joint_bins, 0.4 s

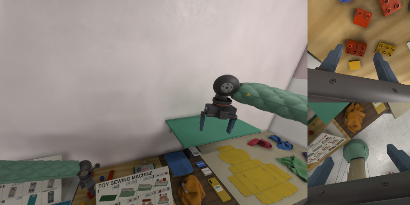R joints 94 52 -74 124 -77 105 -107, 609 -197 582, 0 0 -100, 0 -100 0, 110. L joints 75 79 -117 114 67 -54 15, 523 525 58, 0 0 -100, -46 -89 0, 64. Torso joints 854. Base. Camera 153 19 873, 92 16 -35, 17 -99 0

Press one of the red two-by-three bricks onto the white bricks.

128 128 128 128 128 128 128 255 125 129 127 126 127 132 121 149 128 128 128 128
